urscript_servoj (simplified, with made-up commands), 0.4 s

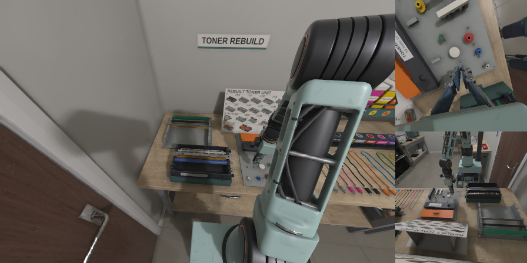R joints 8 27 -15 121 13 34 -112, 416 -139 952, 0 1 -100, -99 17 0, 8. Torso joints 422. Base. Camera 1 141 1562, 71 6 -70, 8 -100 0
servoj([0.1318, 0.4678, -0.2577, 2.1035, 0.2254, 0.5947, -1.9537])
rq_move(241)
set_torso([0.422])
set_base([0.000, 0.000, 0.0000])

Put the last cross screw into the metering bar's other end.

servoj([0.0888, 0.3716, -0.1828, 2.1437, 0.1284, 0.6369, -2.2584])
rq_move(245)
set_base([0.000, 0.000, 0.0001])
